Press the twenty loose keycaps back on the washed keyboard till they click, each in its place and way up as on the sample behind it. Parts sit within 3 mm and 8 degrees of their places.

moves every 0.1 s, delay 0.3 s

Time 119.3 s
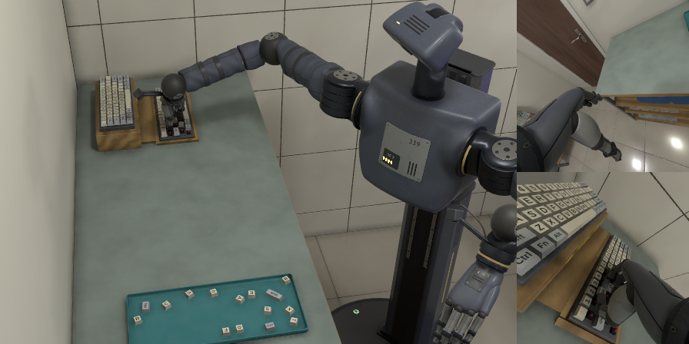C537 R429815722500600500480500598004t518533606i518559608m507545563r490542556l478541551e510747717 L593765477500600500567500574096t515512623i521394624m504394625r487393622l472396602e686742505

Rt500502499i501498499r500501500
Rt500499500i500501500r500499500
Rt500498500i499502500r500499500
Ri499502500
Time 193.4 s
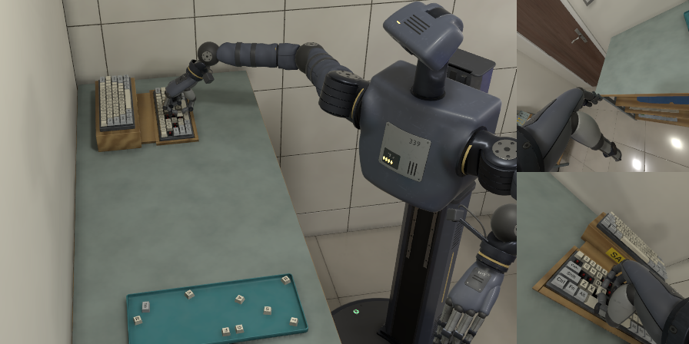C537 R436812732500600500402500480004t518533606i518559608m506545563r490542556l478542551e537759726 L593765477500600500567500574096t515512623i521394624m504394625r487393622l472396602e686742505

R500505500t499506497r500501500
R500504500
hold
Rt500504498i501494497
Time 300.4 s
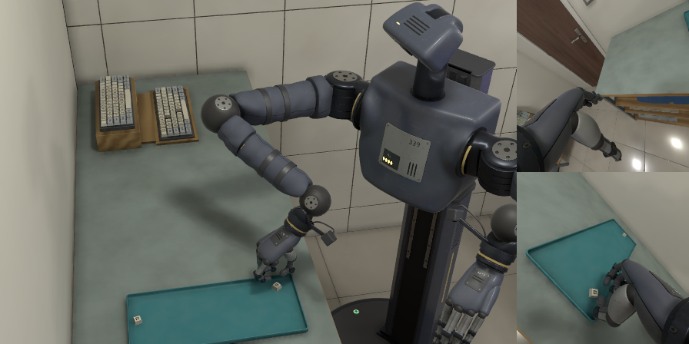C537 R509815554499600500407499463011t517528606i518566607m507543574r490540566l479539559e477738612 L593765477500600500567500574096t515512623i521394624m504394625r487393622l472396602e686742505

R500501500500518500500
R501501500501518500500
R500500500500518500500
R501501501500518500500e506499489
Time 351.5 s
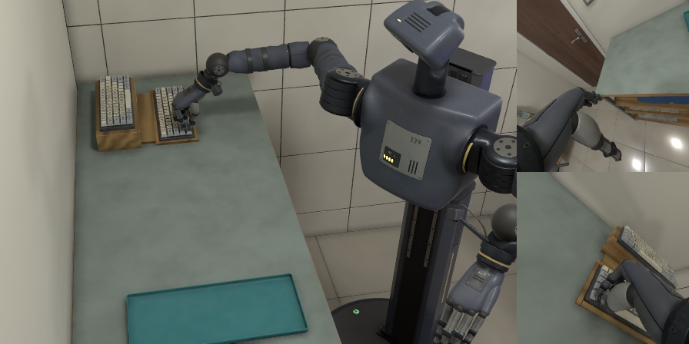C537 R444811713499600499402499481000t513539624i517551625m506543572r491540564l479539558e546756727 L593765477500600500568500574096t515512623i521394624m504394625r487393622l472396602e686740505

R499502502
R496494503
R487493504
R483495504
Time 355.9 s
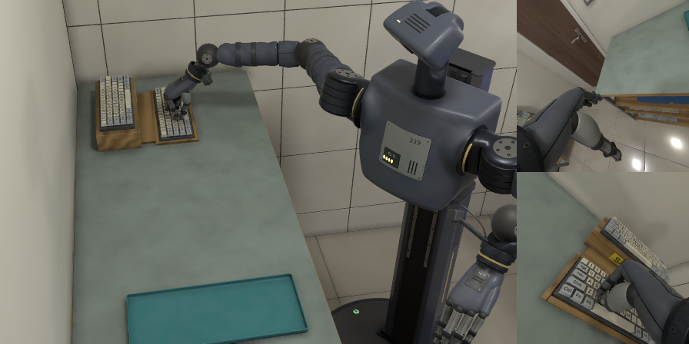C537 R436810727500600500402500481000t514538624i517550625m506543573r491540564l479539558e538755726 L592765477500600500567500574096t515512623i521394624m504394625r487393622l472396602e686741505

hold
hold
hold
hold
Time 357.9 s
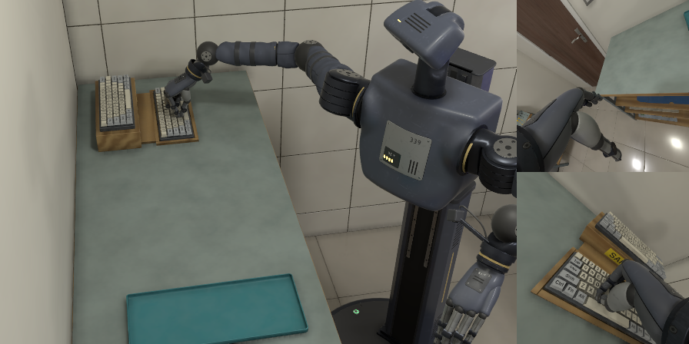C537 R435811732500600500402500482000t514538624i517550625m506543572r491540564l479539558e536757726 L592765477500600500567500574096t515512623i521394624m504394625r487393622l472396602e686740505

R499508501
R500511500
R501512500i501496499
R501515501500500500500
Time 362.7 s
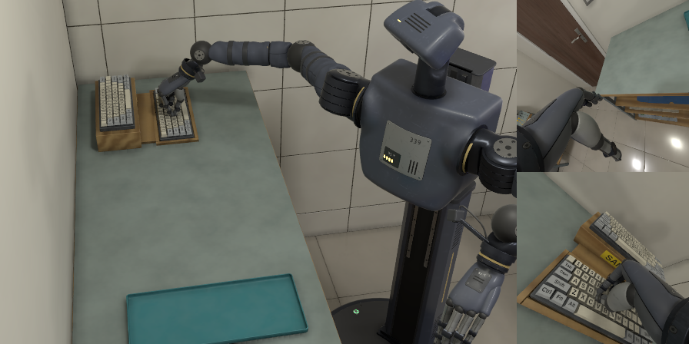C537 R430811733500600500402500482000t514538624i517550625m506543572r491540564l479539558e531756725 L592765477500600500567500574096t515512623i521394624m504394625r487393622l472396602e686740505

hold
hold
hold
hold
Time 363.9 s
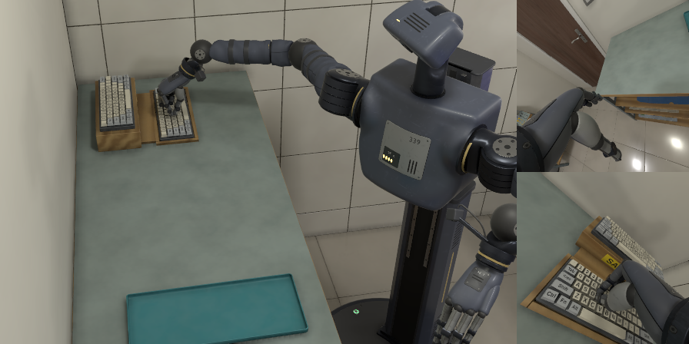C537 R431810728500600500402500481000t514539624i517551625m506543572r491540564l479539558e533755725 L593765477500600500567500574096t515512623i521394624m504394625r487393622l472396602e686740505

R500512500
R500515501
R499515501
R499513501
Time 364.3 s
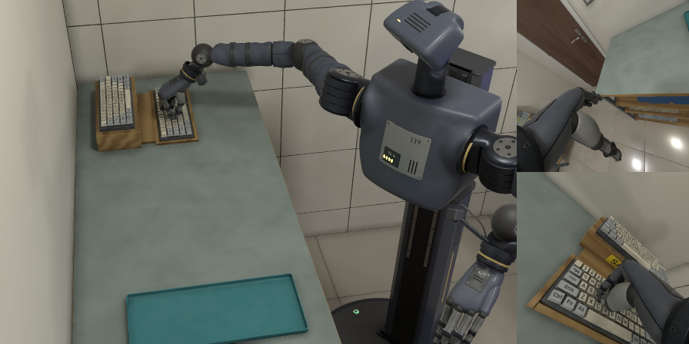C537 R432812728499600500402499481000t514539624i517550625m506543572r491540564l479539558e533756725 L593765477500600500568500574096t515512623i521394624m504394625r487393622l472396602e686740505

R499504502
R500495500
R501493492e505500501
R503494484e506501501
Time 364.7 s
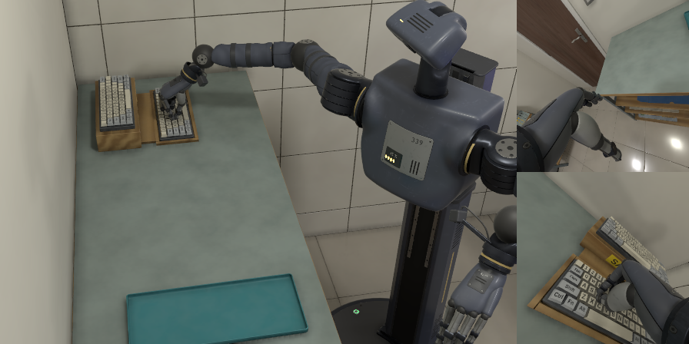C537 R432812728499600500402499481000t513539624i517550625m506543572r491540564l479539558e533756725 L593766477500600500568500574096t515512623i521394624m504394625r487393622l472396602e686740505

R504498487e503499501
R502503495
R499508500
R499511501
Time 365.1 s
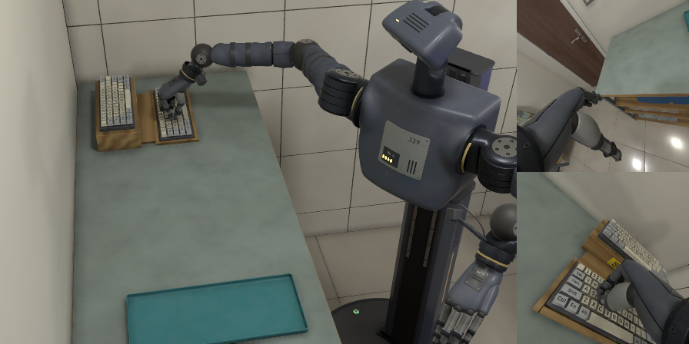C537 R432810724500600500402500481000t514539624i517550625m506543572r491540564l479539558e535756725 L593765477500600500567500574096t515512623i521394624m504394625r487393622l472396602e686740505

R500512501
R500515501
R499515501
R499513502
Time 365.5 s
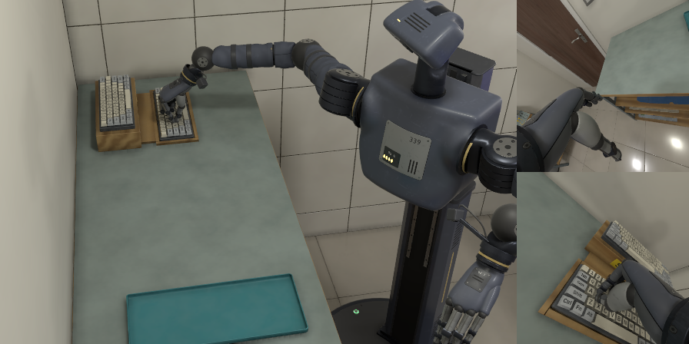C537 R432811723499600500402499481000t514539624i517550625m506543572r491540564l479539558e534756725 L593765477500600500568500574096t515512623i521394624m504394625r487393622l472396602e686740505

R499504502
R500495500
R501493492
R503494485
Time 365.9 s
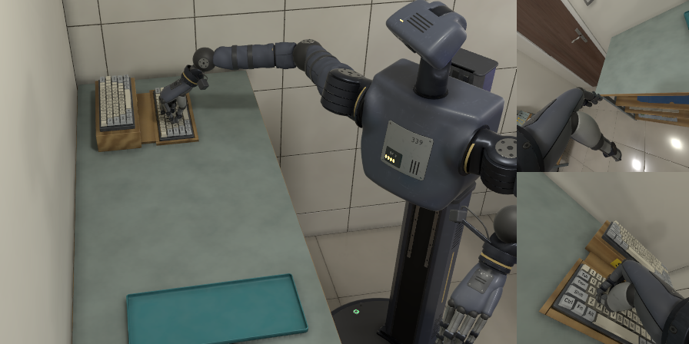C537 R433812723499600500402499481000t514539624i517550625m506543572r491540564l479539558e534756725 L593766477500600500568500574096t515512623i521394624m504394625r487393622l472396602e686740505

R504498488
R502503495
R500508500
R499511501
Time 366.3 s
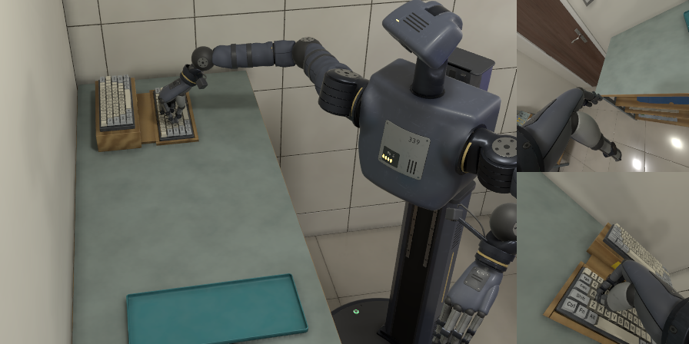C537 R433810719500600500402500481000t514539624i517550625m506543572r491540564l479539558e536754726 L593765477500600500567500574096t515512623i521394624m504394625r487393622l472396602e686740505

R500512501
R500515501i501496499
R499515501
R499513502
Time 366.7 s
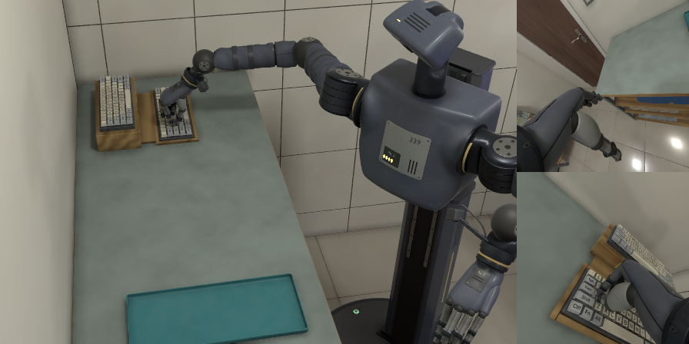C537 R433811718499600500402499481000t514539624i517550625m506543572r491540564l479539558e536755726 L593765477500600500567500574096t515512623i521394624m504394625r487393622l472396602e686740505

R500504502
R500495500
R502493489i500499500
R505494478e503499501
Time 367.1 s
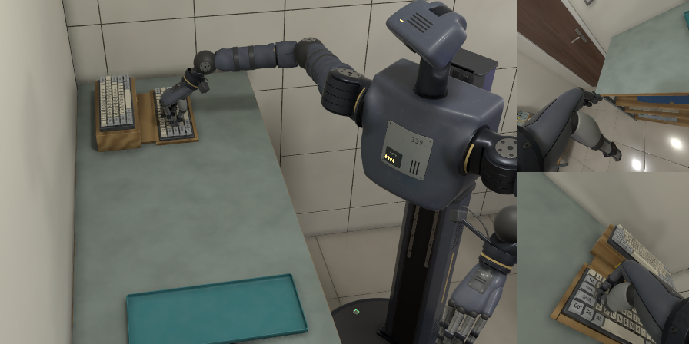C537 R433812718499600500402499481000t514539624i517550625m506543572r491540564l479539558e535755726 L593766477500600500568500574096t515512623i521394624m504394625r487393622l472396602e686740505

R505498483e501502500
R501503494e500501500
R499508500
R499511501
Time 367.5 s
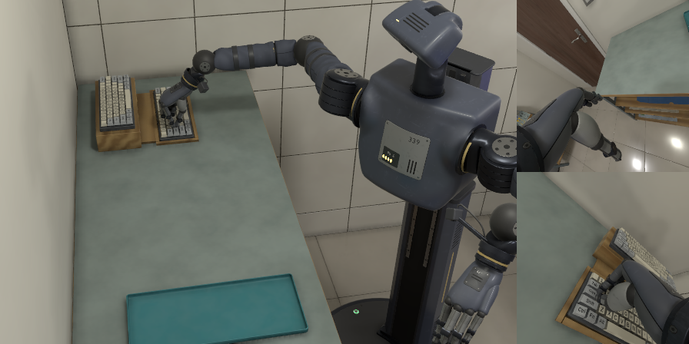C537 R435810713500600500402500481000t514539624i517550625m506543572r491540564l479539558e537754726 L593765477500600500567500574096t515512623i521394624m504394625r487393622l472396602e686740505

R500512500i501496499
R501515500i500496499
R500515501
R499513502
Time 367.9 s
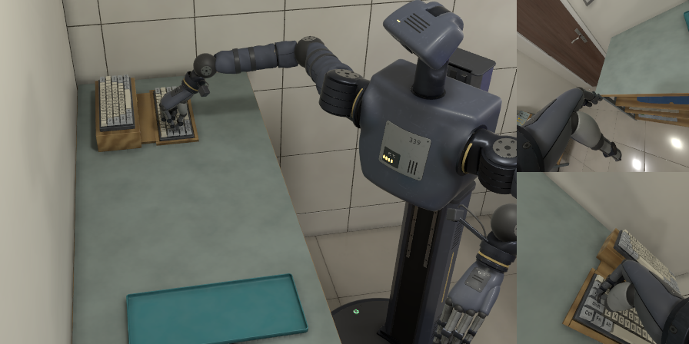C537 R435812712499600500402499481000t514538624i517550625m506543572r491540564l479539558e536754726 L593765477500600500567500574096t515512623i521394624m504394625r487393622l472396602e686740505

R499504502
R498495501
R491493498i500499500
R485494495i500501500m500500501
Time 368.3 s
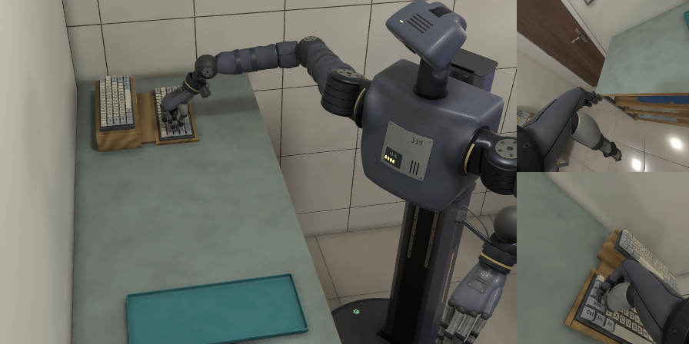C537 R435812712499600500402499481000t513539624i517549625m506543572r491540564l479539558e536754726 L593766477500600500567500574096t515512623i521394624m504394625r487393622l472396602e686740505

R489498496l500500501
R496503498i500499500
R499508500
R500511501l500500499
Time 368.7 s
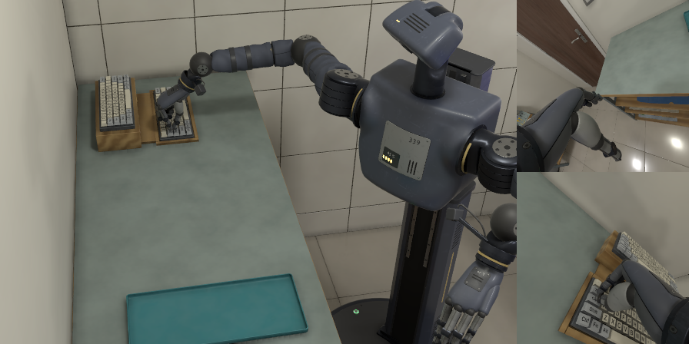C537 R430810711500600500402500481000t514539624i517551625m506543572r491540564l479539558e532753725 L593765477500600500567500574096t515512623i521394624m504394625r487393622l472396602e686740505

R501512500i501494498
R500515501
R500516501
R500514502
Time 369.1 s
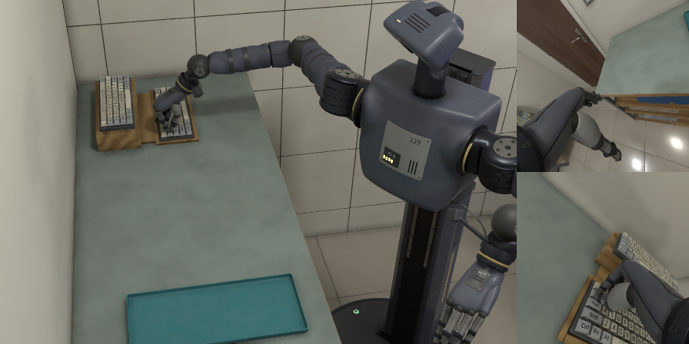C537 R430811710499600500402499481000t514539624i517551626m506543573r491540564l479539558e532753725 L593765477500600500567500574096t515512623i521394624m504394625r487393622l472396602e686740505

R500504502e501503500
R500495502e501502500
R500492501e503498501
R501492500i500499500e502496501
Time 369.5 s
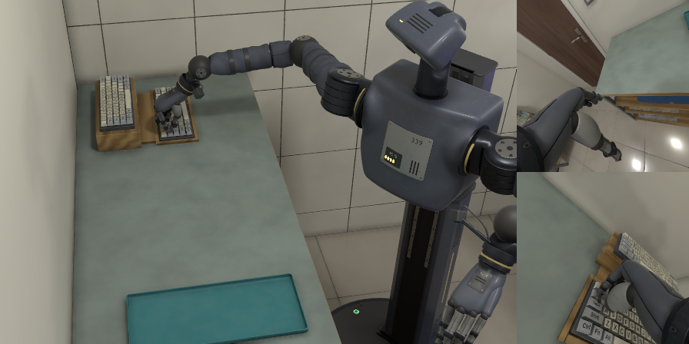C537 R430812710499600500402499481000t513539624i517550625m506543573r491540564l478539558e532754725 L593766477500600500568500574096t515512623i521394624m504394625r487393622l472396602e686741505

Re500500500
hold
hold
R499501501
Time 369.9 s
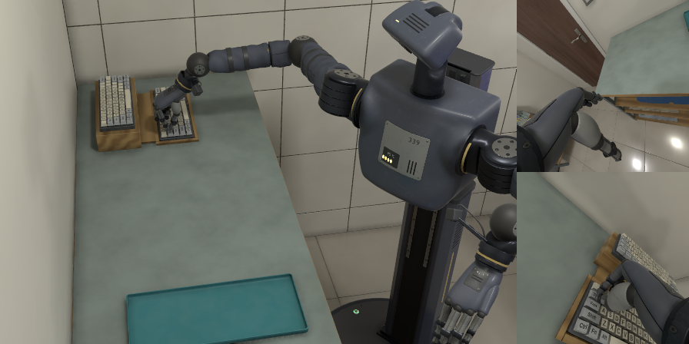C537 R430809711500600500402500481000t514539624i517551625m506543573r491540564l478539558e532753725 L593765477500600500567500574096t515512623i521394624m504394625r487393622l472396602e686740505

hold
hold
hold
hold
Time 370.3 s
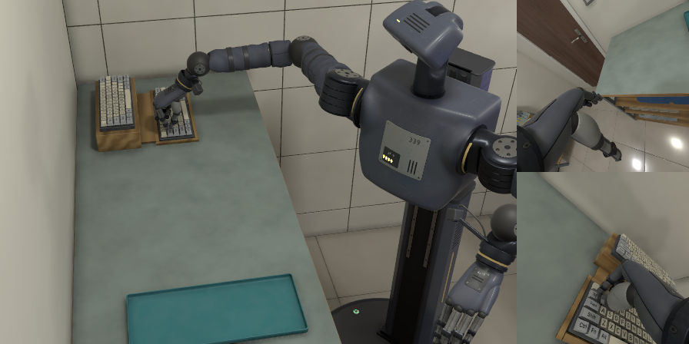C537 R430809711500600500402500481000t514539624i517551625m506543573r491540564l478539558e532753725 L592765477500600500567500574096t515512623i521394624m504394625r487393622l472396602e686740505

R498501511
R496502521
R497504516500501500500
R499505505
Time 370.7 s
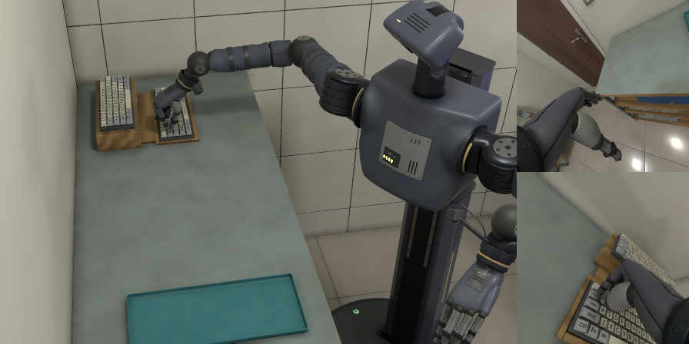C537 R430809711500600500402500481000t514539624i517551625m506543573r491540564l478539558e532754725 L593765477500600500567500574096t515512623i521394624m504394625r487393622l472396602e686740505

R500507500500500500500
R500510499
R501512500i501495498
R501516501
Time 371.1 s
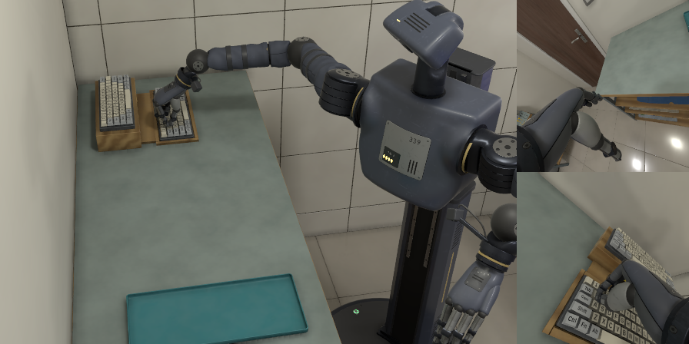C537 R429811717500600500402500482000t514539624i517551625m506543573r491540564l478539558e531754725 L593765477500600500567500574096t515512623i521394624m504394625r487393622l472396602e686740505

R500516501
R500513501
R500504501
R500495503
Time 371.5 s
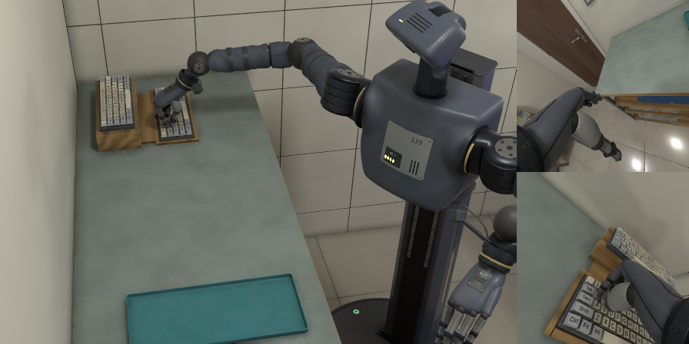C537 R429812716498600500402498481000t513539624i517550625m506543573r491540564l478539558e531755725 L594766477499600500568500574096t515512623i521394624m504394625r487393622l472396602e686740505

R498493510i500498500
R498495516i500499500
R499499511
R499503504
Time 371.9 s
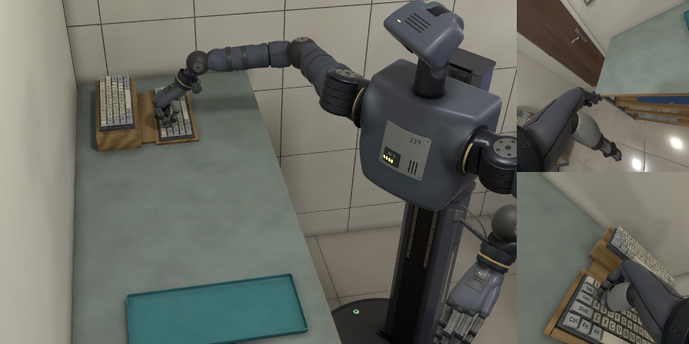C537 R428811717500600500402500481000t514539624i517550625m506543573r491540564l478539558e531754725 L592765477500600500567500574096t515512623i521394624m504394625r487393622l472396602e686740505

R499507501
R500510500
R501512500i501495498
R501516501
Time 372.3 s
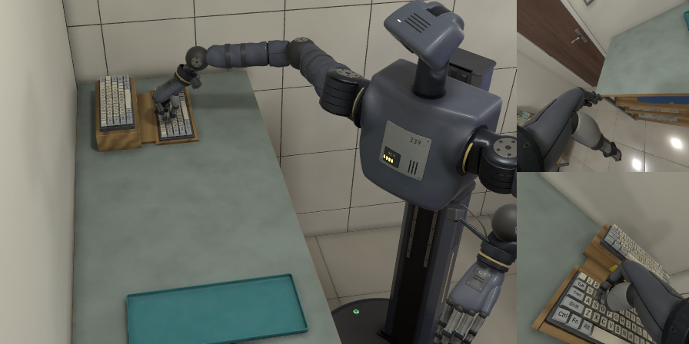C537 R428811721500600500402500481000t514539624i517551626m506543573r491540564l478539558e530755724 L593765477500600500567500574096t515512623i521394624m504394625r487393622l472396602e686740505

R500516501
R500513501
R500504501
R500495503
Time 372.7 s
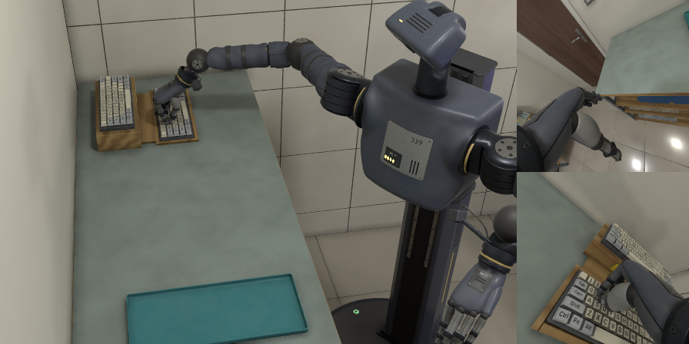C537 R428812721498600500402498482000t513539624i517551625m506543573r491540564l478539558e530755724 L594766477499600500568500574096t515512623i521394624m504394625r487393622l472396602e686740505

R498493510
R498495516i500499500
R499499511
R499503503
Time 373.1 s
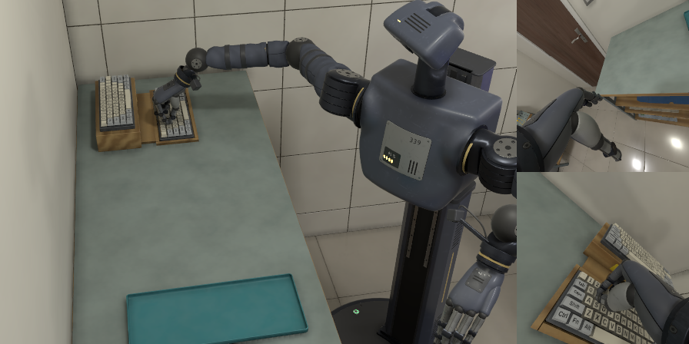C537 R428811722500600500402500481000t514539624i517550625m506543573r491540564l478539558e530754724 L592765477500600500567500574096t515512623i521394624m504394625r487393622l472396602e686740505

R499507500
R500510500
R501512500i501495498
R500515501
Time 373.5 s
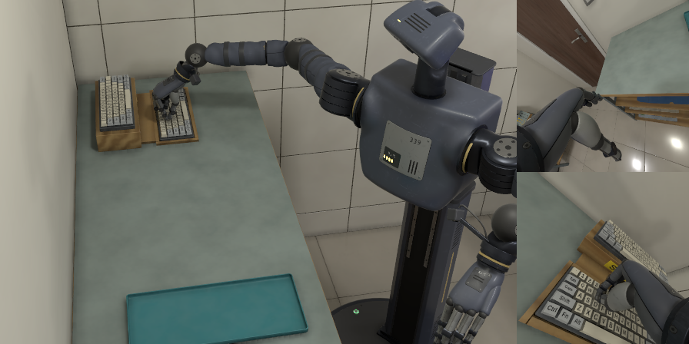C537 R427811726500600500402500481000t514539624i517551626m506543573r491540564l478539558e529755724 L593765477500600500567500574096t515512623i521394624m504394625r487393622l472396602e686740505

R500515501
R500513502
R500504502e501503500
R500495503
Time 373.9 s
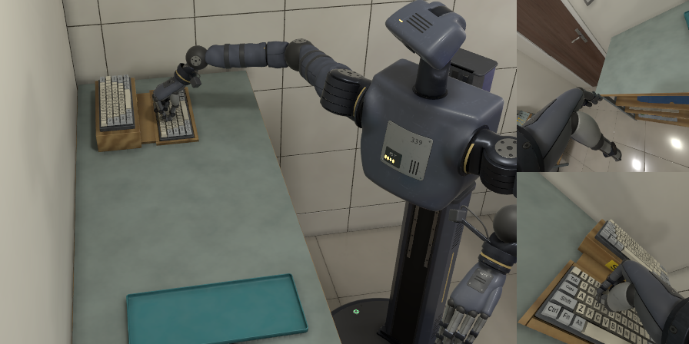C537 R427812726498600500402498481000t513539624i517550625m506543573r491540564l478539558e528756724 L594766477499600500568500574096t515512623i521394624m504394625r487393622l472396602e686740505

R498493510
R498495516i500499500
R499498512
R499503504
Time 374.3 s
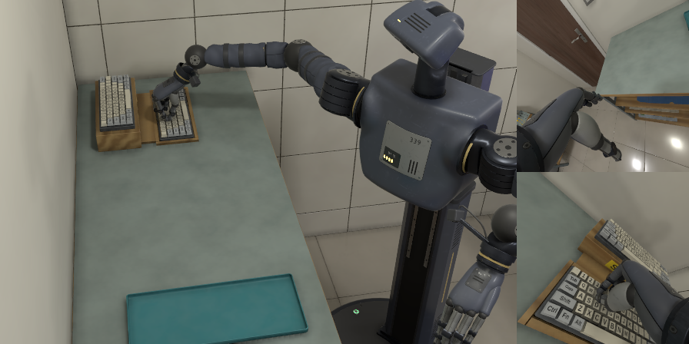C537 R427811727500600500402500481000t514538624i517550625m506543573r491540564l478539558e528755724 L592765477500600500567500574096t515512623i521394624m504394625r487393622l472396602e686740505

R499508500
R500511500
R501512500i501495498
R501516501
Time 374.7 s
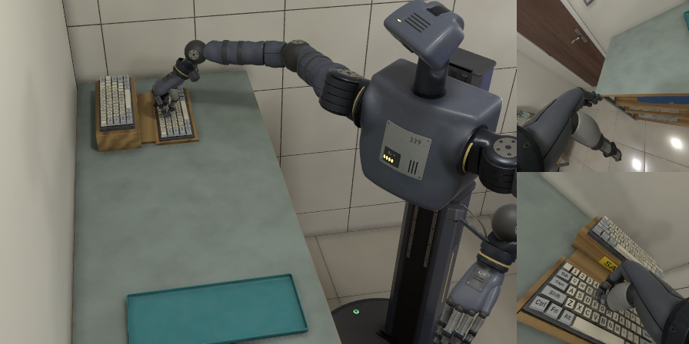C537 R426811730500600500402500481000t514538624i517550625m506543573r491540564l478539558e527756723 L593765477500600500567500574096t515512623i521394624m504394625r487393622l472396602e686740505

R500516501
R500513502
R500504502
R500495503
